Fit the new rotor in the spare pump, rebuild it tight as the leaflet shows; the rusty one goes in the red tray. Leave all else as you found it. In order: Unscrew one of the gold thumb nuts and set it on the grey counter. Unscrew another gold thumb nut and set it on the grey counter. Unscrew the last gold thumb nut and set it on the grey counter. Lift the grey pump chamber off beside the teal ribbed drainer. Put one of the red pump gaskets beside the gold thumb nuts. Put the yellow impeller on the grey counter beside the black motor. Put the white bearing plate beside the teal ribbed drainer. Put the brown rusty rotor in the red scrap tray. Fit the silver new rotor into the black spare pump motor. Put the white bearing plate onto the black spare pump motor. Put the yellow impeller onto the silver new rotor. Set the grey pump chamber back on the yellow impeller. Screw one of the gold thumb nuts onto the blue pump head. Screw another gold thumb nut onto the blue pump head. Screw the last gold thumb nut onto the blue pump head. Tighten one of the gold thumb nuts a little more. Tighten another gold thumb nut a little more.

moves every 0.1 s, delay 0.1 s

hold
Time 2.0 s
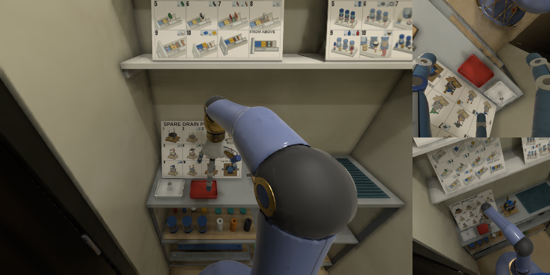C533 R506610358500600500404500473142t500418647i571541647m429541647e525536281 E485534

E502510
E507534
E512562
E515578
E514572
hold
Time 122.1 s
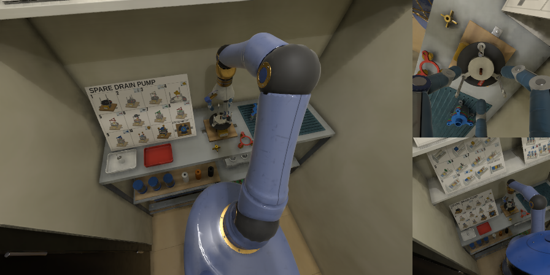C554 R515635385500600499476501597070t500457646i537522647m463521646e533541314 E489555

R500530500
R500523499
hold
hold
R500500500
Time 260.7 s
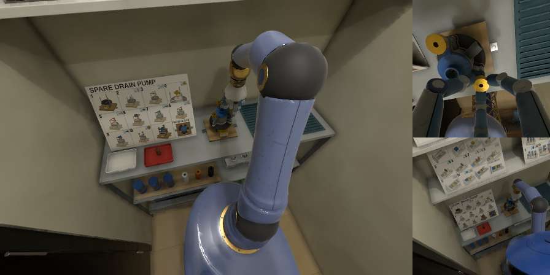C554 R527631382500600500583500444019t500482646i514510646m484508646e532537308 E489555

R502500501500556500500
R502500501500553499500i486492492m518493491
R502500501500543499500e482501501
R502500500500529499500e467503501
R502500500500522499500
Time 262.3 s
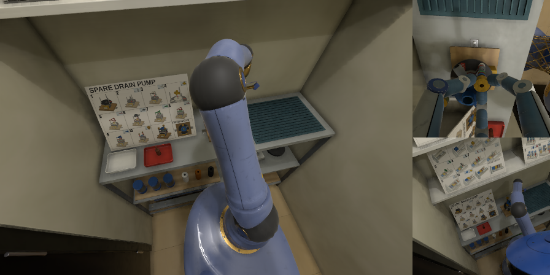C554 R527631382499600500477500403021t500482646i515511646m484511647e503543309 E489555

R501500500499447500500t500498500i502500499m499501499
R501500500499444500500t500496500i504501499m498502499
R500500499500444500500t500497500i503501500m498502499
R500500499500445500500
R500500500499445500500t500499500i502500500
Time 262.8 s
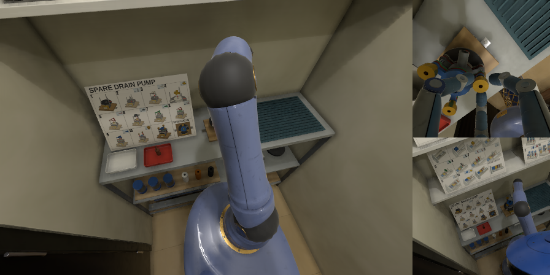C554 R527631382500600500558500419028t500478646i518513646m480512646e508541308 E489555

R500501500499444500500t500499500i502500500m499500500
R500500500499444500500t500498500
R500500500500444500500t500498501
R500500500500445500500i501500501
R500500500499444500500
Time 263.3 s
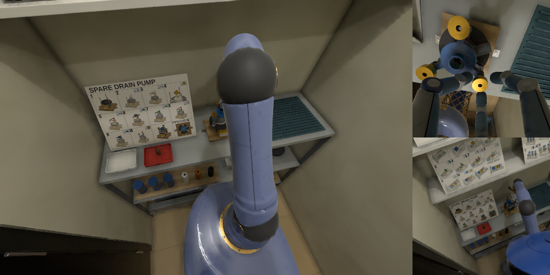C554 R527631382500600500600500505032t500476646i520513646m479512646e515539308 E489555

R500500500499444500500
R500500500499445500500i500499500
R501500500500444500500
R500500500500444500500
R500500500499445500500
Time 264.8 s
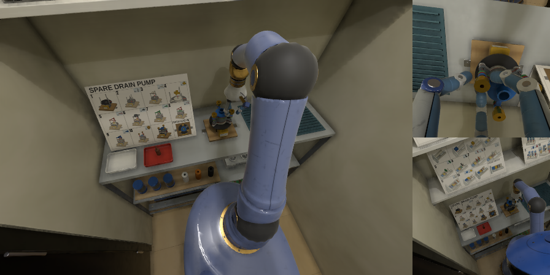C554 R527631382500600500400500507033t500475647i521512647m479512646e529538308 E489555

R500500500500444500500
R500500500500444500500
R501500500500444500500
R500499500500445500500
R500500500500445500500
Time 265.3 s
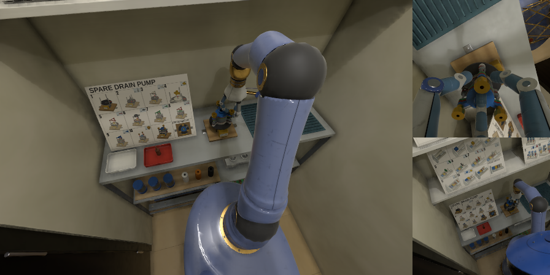C554 R527631382500600500441500420033t500475647i521512647m479512646e532538308 E489555

R500500499500454500500e512501500
R500501499500466500500e527504502
R500501499500476501500e542508504
R501500500500479501500e550512505
R500499500500479501500e551517507
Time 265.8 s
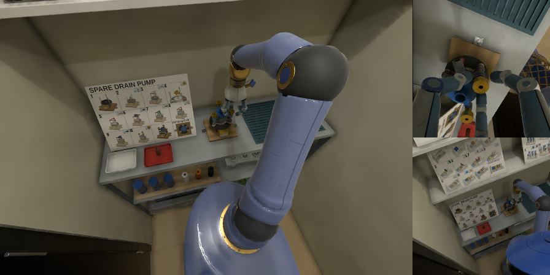C554 R527632382501600500510500401033t500475647i521512647m479512646e543539309 E489555

R499498501501484501500e539516506
hold
R499499500
hold
Rt500501500i499500500
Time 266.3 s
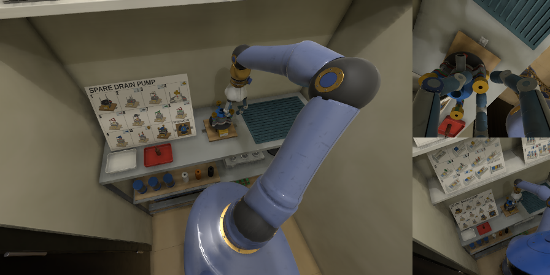C554 R528631382500600501532500405033t500475647i521512647m479512646e558544311 E489555

Rt500506500i495497500m503498501
hold
Rt500506500i495497500m504498500
Rt500505500i495497500m505497500
Rt500502499i498499499m503498499
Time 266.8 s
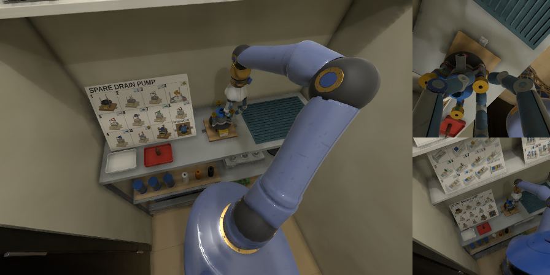C554 R528631382500600501532501405024t500480647i517510647m481511647e558544311 E489555

Rt500507497i493496496m508495496
Rt500511494i487493492m514492492
Rt500514493i485491491m517490490
R500499500500513500500i486492492m516491491e504502501
R500499500499535500500
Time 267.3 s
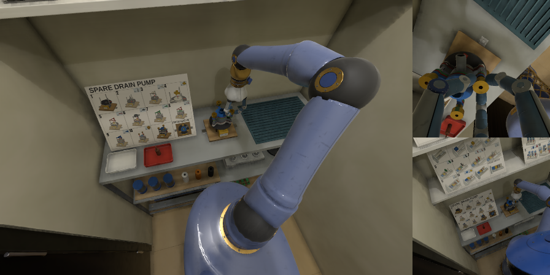C554 R528631382500600500530500405019t500483646i514508646m484510646e558544311 E489555

R500499500499551500500t500512494m515490491
R500499500500556500500i485494492
R500499500500555500500
R500499500500556500500m514488492
R500499500499556500500
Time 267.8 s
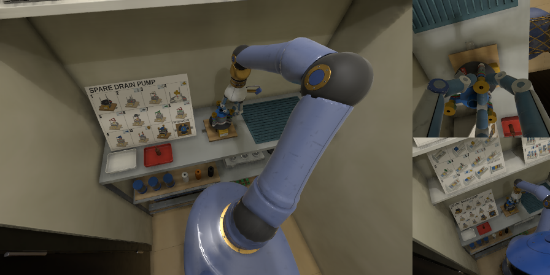C554 R527632382500600500444500417019t500483646i515507646m485511646e553542310 E489555

R500499500500556500500
R500499501500555500500
R500499501500556500500
R500499501499556500500
R500499501499556500500t500511495i483495492m513488492
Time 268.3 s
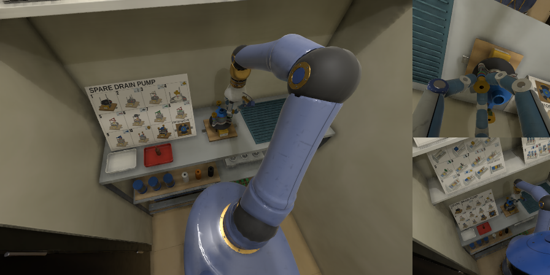C554 R527631382500600500400500504019t500483646i515507646m485511646e545539309 E489555

R500499501500555500500
R501499501500556500500
R501499501500556500500
R501499502500556500500
R501499501500556499500
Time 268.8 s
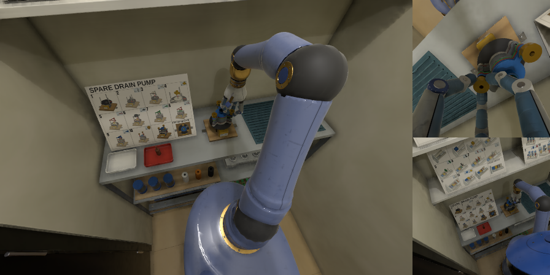C554 R527631382499600500450500587019t500483646i515508646m485510646e540538308 E489555

R502499501500556500500
R502499501500556500500m513488491e496500500
R502499501500556500500
R502499501500556500500
R502499500500556500500
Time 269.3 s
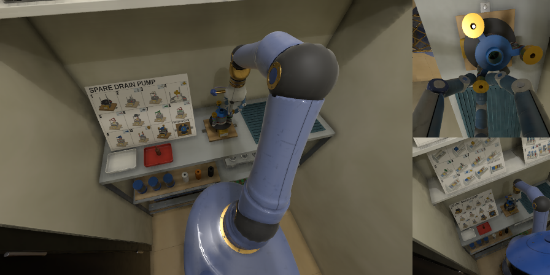C554 R527631382500600500546500589019t500482646i515507646m484509646e536538308 E489555

R502499500500556500500
R502499499500556499500
R502499499500555499500t500513494i484497492m513489492
R502499499500556500500
R501499499500556500500
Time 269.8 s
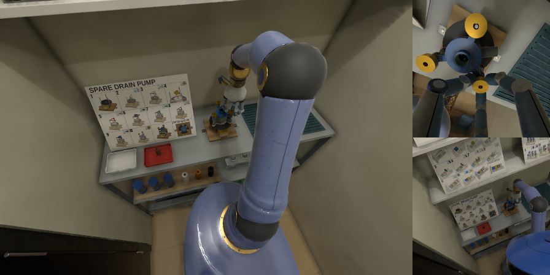C554 R527631382500600500600500509019t500482646i514507646m484509646e532538308 E489555

R501499499500556500500
R501499499500556500500
R501498499500555500500
R500498499500555500500i486495493m515489491e496500500
R500498499500555500500
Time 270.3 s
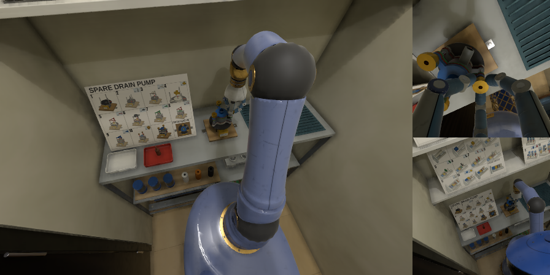C554 R527631382499600500561501421019t500483646i513508646m483509646e527537308 E489555

R500498499500547500500
R500499499499534499500e481502501
R500499499499524499500
R499498500500521499500
R500498500501521499500
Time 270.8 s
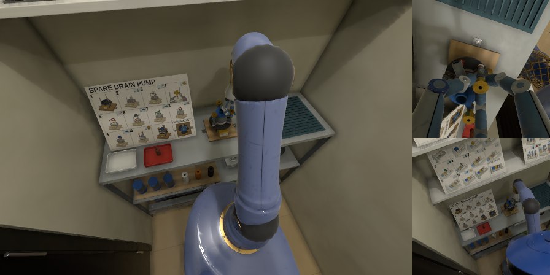C554 R528632382500600499497499400019t500483646i513508646m483509646e520538308 E489555

R499496500501518499500e453515503
Re472510502
hold
R500497500500500500500
Ri486494492m515489491
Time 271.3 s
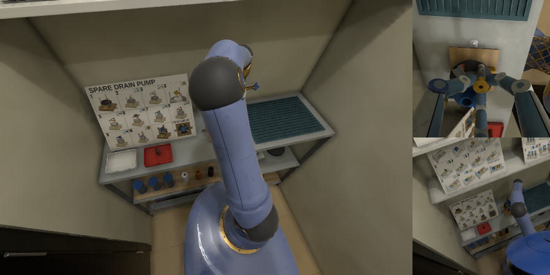C554 R527632382500600500477500403019t500483646i514508646m483509646e503543309 E489555

Rt500507497i491496496m509493495
Rt500501499i498499499m502499499
R500498500500492500500t500499500i500501500m499500500e495502500
R500498501500471500500t500499500i501501500m498501500
R500499500500453500500t500498500i501501500m498501500
R501500500499444500500t500498500i501500499m498502500
R501501500499443499500t500495500i505502499m496502500
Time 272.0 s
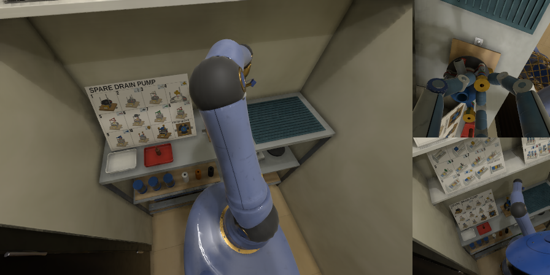C554 R527631382500600500512500401024t500481647i517511647m481510647e504543309 E489555

R500501500499445500500m498502500
R501500499500444500500i504502500m499501500
R501499500500445500500
R500500500499444500500
R500500500499444500500
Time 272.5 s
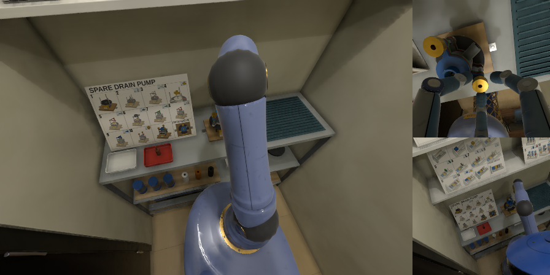C554 R527631382500600500591500458033t500476647i521512646m479512647e512540308 E489555

R500500500499444500500
R500500500500444500500
R500500500500445500500
R501499500499445500500
R500500500499444500500
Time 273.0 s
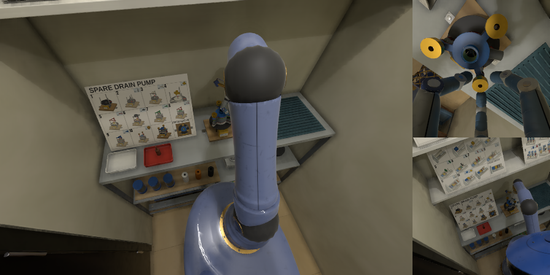C554 R527632382500600501584499554033t500476647i521512646m479512647e518538308 E489555

R500500500499444500500
R500500500499444500500
R500500500499445500500
R500500500499444500500
R500500500500444500500
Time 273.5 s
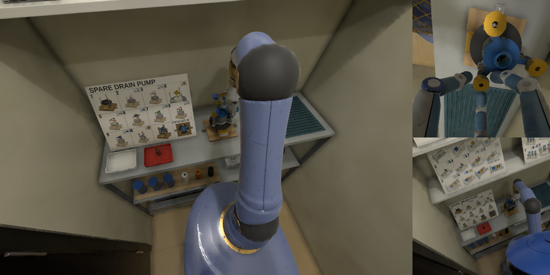C554 R527632382500600500499500600033t500476647i521512646m479512647e523538308 E489555

R500499500500444501500
R500500500499444500500
R500500500499444500500
R500500500500444500500
R500500500500444500500
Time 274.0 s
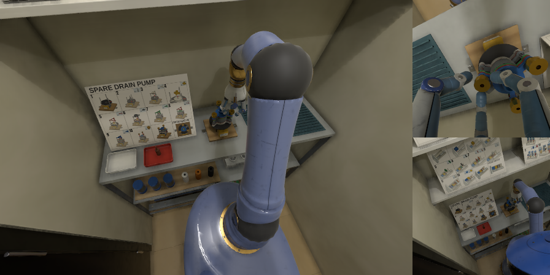C554 R527631382500600500415500553033t500476647i521512646m479512647e527538308 E489555

R500500499500444500500
R500500500500445500500e503500500
R500500500500445500500
R499500500500444500500
R500500500500444500500
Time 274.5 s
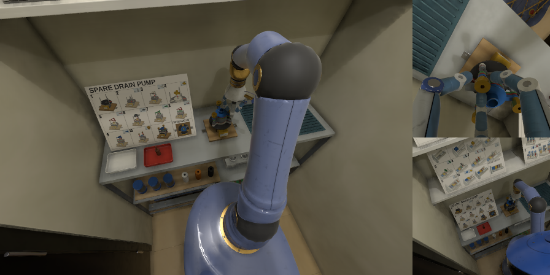C554 R527631382500600500410500456033t500476647i521512646m479512647e530538308 E489555

R500499500500444500500
R500499500500444500500
R500500500500449500500
R500501499500462500500e520502501
R500501499500473500500e537506503
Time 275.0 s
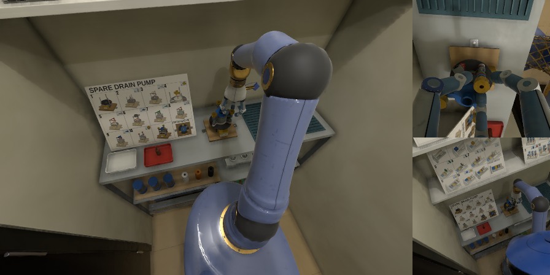C554 R527631382500600500486500401033t500476647i521512646m479512647e534538308 E489555

R501500500500478501500e548510504
R500499500500478501500e551515507
R499498500500481501500e546517507
R500498501501489501500
hold
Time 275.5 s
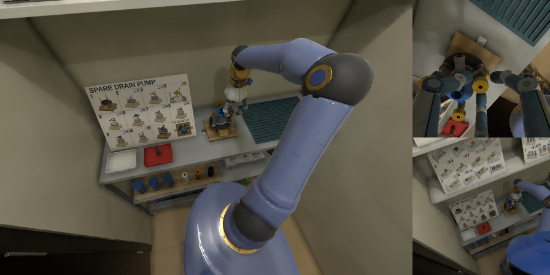C554 R527632382501600500529500404033t500476647i521512646m479512647e555543311 E489555

hold
hold
Rt500504500i498498500m503498500
Rt500505500i497498500m504497500
Rt500505500m504497500
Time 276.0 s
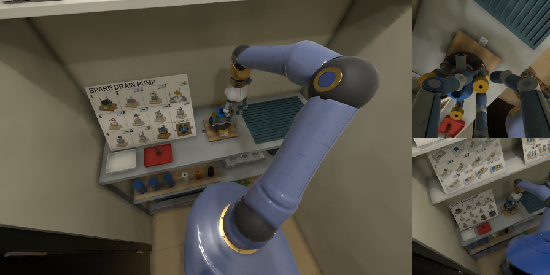C554 R527632382500600500532500405030t500477647i520512646m480512647e557544311 E489555

Rt500505500i496498500m504497500
Rt500504500i496498500m501500500
Rt500501500
Rt500502499i499500500m503499499
Rt500509496i491495495m513492494
Rt500515493i484491491m519489490
Rt500515493m518489490
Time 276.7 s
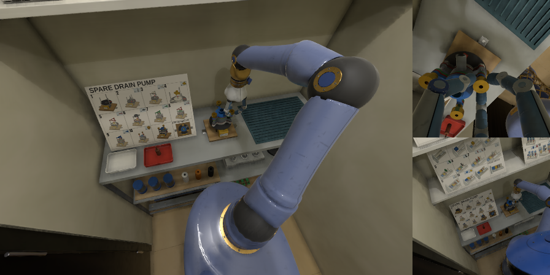C554 R527632382500600500532500405020t500483647i516509646m484510647e557544311 E489555

R500500500500507500500e505503501
R500499500500527500500e503502501
R500499500499546500500
R500500500499555500500t500515492i483491490m519487488
R500499500500556500500t500517491i481489488m521486486
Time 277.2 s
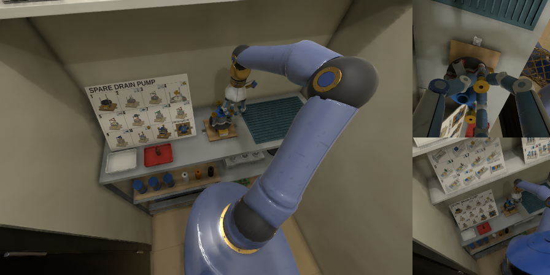C554 R527632382500600500488500401019t500484646i515509646m484510647e557544311 E489555

R500499500500555500500t500518490i478488486m523484484
R500499500500555500500
R500499500499555500500
R500499500499556500500
R500499501500557500500
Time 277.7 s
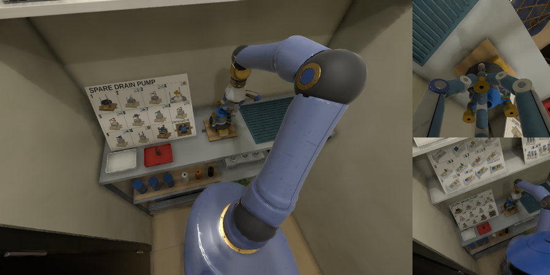C554 R527632382500600500410500456018t500484646i515508646m485510646e549541310 E489555

R500499501500556499500
R500499501500556500500
R500499501500556500500i477489486m522483485
R501499501500556500500
R501499501499556500500
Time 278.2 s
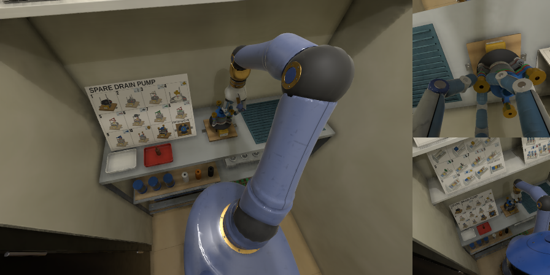C554 R527632382500600500415500553018t500484646i516508646m485510646e542539309 E489555

R501499501500557500500
R501499501500556500500
R501499501500556500500i477490486m521483485
R502499501500556500500
R502499501500556500500
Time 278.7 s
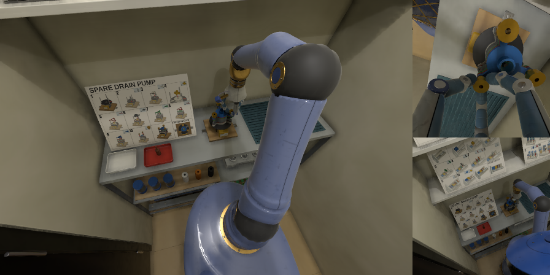C554 R527632382500600500500500600019t500483646i515508646m485509646e537538308 E489555

R502499500500556500500
R502499500500556500500e496500500
R502499500500556499500
R502499500500557499500
R501499500500556500500
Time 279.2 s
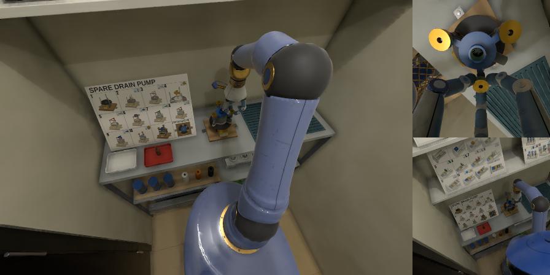C554 R527632382500600500584500554019t500483646i515508645m485509646e534538308 E489555

R501499500500555500500
R501499499500555500500
R501499499500556500500
R501499499500556499500
R501499500500556499500
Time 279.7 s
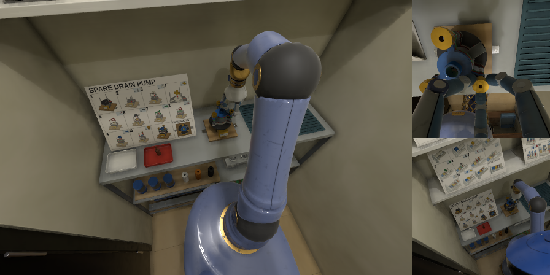C554 R527632382499600500591501458018t500483646i514508645m484508646e529538308 E489555

R501499500500555500500
R500498500501556500500e496499499
R500498500500552499500
R500499500500539499500e488501500
R500499500500528500500e472503500
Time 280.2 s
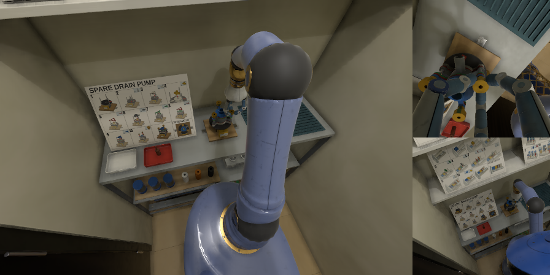C554 R527632382500600500518500402018t500483646i514509645m484509646e526538308 E489555

R500499500500522500500
R500498500500521499500
R500497500501520499500e449516503
R500496501501513499500t500519490i479489487m521482485e463513502
hold
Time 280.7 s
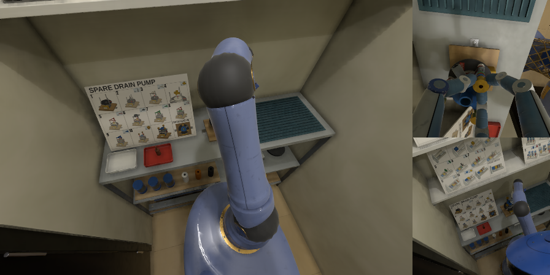C554 R527632382499600500479500402018t500483646i515508646m486510646e507542309 E489555

R501497501500501499500i477489486m519481485
hold
hold
R502498500500515500500m518480485e467520508
R502498499500529500500e432550519
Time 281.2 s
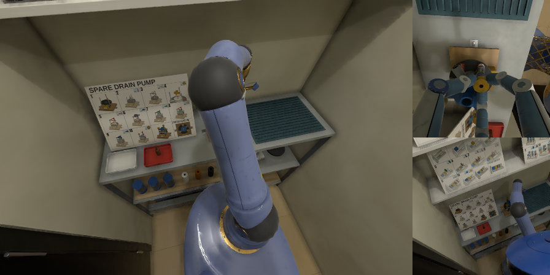C554 R527632382500600500475500403018t500483646i515508646m485510646e502543309 E489555

R499496501501526499500e437554518
R500496501501513499500e469532510
Re493510503
hold
R500500500500500500500i476491485m517479486
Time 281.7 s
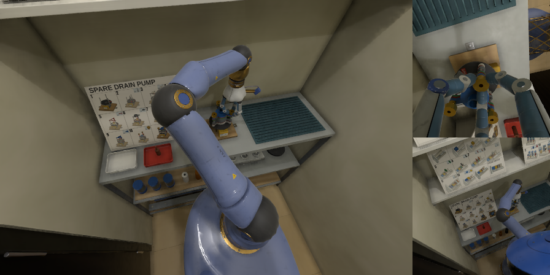C554 R527632382500600500448500414019t500483646i516507646m486510646e481561315 E489555

hold
hold
R500499500
hold
R500498500t500511495i486495493m511490493
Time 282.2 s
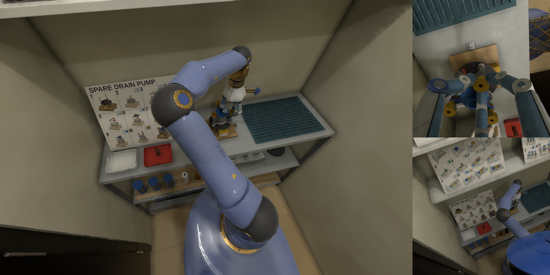C554 R527632382500600501448501414018t500482646i516508646m486509646e481561315 E489555

R500497501t500501500i499499500m501499500
R501496501t500499500i501500500m499500500
Rt500499500i500501500m498500500
Rt500498499i500501498m498500499
Rt500498500i500501499m498501500
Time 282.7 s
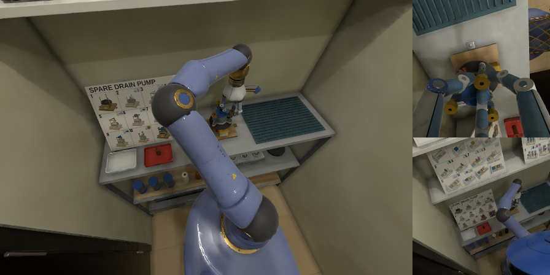C554 R527631382500600501448500414024t500480647i519510647m484510646e481561315 E489555

Rt500494500i504503499m494503500
Ri505504500
Ri503503500m495502500
hold
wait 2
R500494500
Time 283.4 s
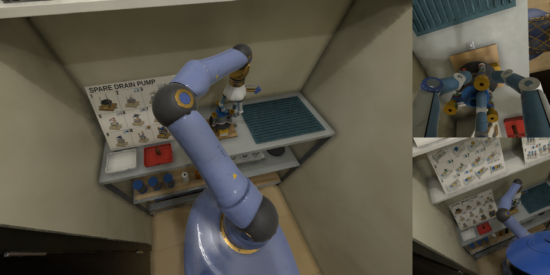C554 R527631382500600500448500414035t500474647i523513646m478513646e482560315 E489555

R500482500e498500499
R498476501500489500500e500498499
R495482504499467500500
R492489508499449500500
R490493511499441500500
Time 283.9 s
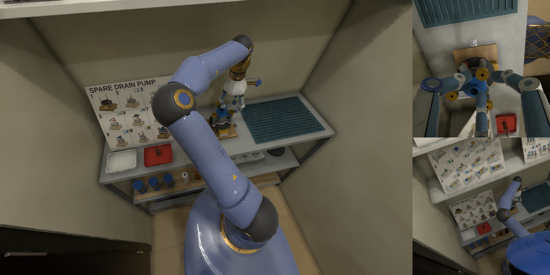C554 R526624383500600500467500406036t500474647i523513646m478513646e483559314 E489555

R488496513499440500500
R487498514499440500500e514492502
R486499515500441500500e512495503
R485500515500441500500
R486501514500441500500
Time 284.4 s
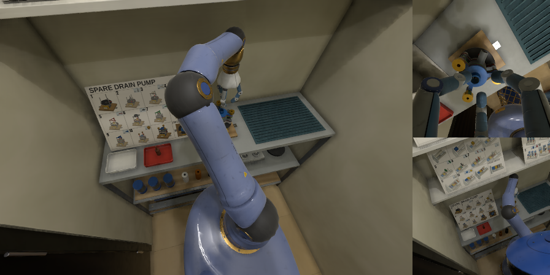C554 R520622390500600500567500426036t500474647i523513646m478513646e491553314 E489555

R487503514499440500500
R489505513499440500500
R491507511500441500500e509499506
R494512507500451501500
R497521503500474501500
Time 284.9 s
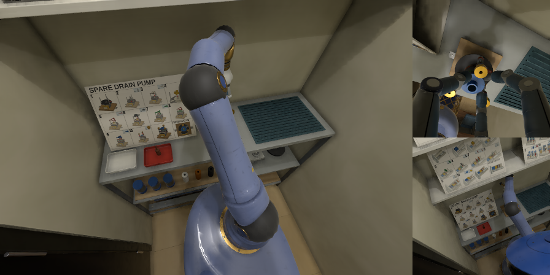C554 R514624396501600500597499524036t500474647i523513646m478513646e497552318 E489555

R499522501
R500513499
R500503499
hold
hold
